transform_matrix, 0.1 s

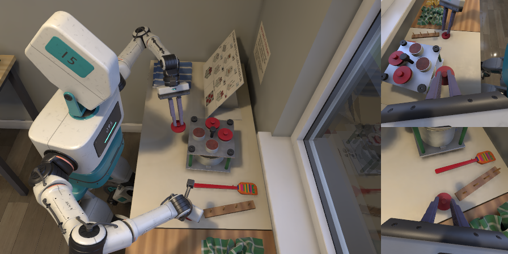R 494 -100 49, 11 39 -91, 97 -26 0, 37. L 348 210 182, 30 -48 -83, -85 -53 0, 18. Base. Camera 558 -571 1172, -12 61 -78, 97 25 5
right matrix: 0.236 0.966 0.105 0.494 0.883 -0.258 0.392 -0.100 0.406 0.000 -0.914 0.049; gripper: 0.037
left matrix: 0.441 -0.847 0.297 0.348 -0.701 -0.532 -0.476 0.210 0.561 0.002 -0.828 0.182; gripper: 0.018
base: 0.000 0.000 0.000

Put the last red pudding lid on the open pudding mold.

right matrix: 0.235 0.966 0.105 0.494 0.884 -0.257 0.390 -0.099 0.404 0.001 -0.915 0.050
left matrix: 0.543 -0.748 0.381 0.386 -0.614 -0.664 -0.427 0.184 0.572 -0.002 -0.820 0.205; gripper: 0.000
